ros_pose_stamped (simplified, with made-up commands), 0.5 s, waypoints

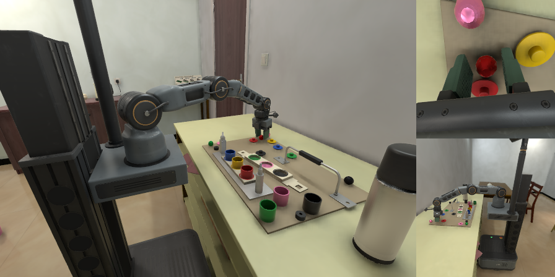R 680 220 791, 13 4 -99, 33 -94 0, 42. Base. Camera 90 -632 1181, 28 89 -37, 95 -31 -4
pose: {position: {x: 0.6805, y: 0.2201, z: 0.7910}, orientation: {x: -0.983, y: -0.168, z: -0.067, w: 0.011}}
gripper: {position: 0.0418}
base: {forward: 0.0000, left: 0.0000, turn_left: 0.000}

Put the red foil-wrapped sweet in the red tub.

pose: {position: {x: 0.6797, y: 0.2198, z: 0.7863}, orientation: {x: -0.983, y: -0.170, z: -0.071, w: 0.012}}
gripper: {position: 0.0333}
